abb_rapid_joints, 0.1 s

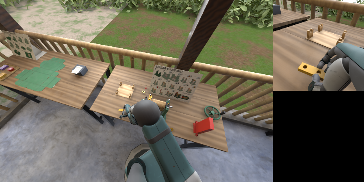R joints -90 62 110 -40 48, 29 572 791, -44 33 -83, 60 80 0, 7, tips 18 31 107, 18 61 108, 6 44 69. Torso joints 690. Base. Head 60 57. Camera -25 234 1628, 27 47 -84, 86 -50 0
MoveAbsJ [-89.6,61.7,109.9,-39.9,48.0], vmax, fine, tool0;
g_MoveTo 6.7;
Set_thumb [18.0,30.6,106.9];
Set_index [18.2,61.0,108.5];
Set_middle [6.3,43.5,69.0];
Set_torso [689.7];
Set_base [0.0,0.0,0.0];
Set_head [59.9,57.3];

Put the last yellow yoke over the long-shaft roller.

MoveAbsJ [-87.8,55.9,111.8,-36.0,48.1], vmax, fine, tool0;
g_MoveTo 0.0;
Set_thumb [18.7,38.4,103.2];
Set_index [19.9,51.3,103.8];
Set_middle [6.3,43.5,67.1];
Set_base [0.1,0.0,0.0];
Set_head [59.8,57.3];
